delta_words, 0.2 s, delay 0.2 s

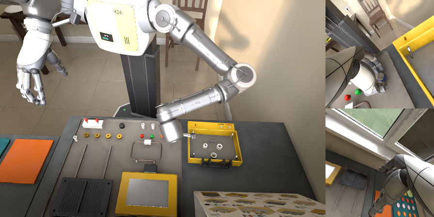R -319 393 412, 0 100 0, -30 0 -95, 104, tips 9 -10 133, 25 112 135, 7 113 135, -11 113 131. L 44 808 498, 0 100 0, 2 0 -100, 32, tips 15 -26 134, 26 -75 135, 7 -75 136, -11 -44 71. Base. Camera 836, 0 77 64, 100 0 0

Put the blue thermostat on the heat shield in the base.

R right 0 tipaway 0 L right 0 close 14t501494500i500508500m500509500r500500500 B500500500
